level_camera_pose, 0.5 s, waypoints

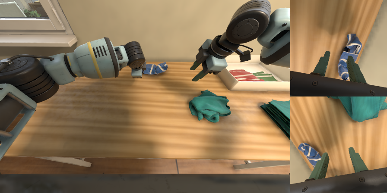R 217 258 351, -13 94 32, -2 32 -95, 48. L -38 345 480, 1 80 60, 1 -60 80, 41. Base. Head 0 50. Camera 1249, 0 77 64, 100 0 0
R554565338487594532498532405048 L490586370501580560501440580041 B500500500 E500500

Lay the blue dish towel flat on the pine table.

R561563333483592535496535406051 L497591375502571571501429571041
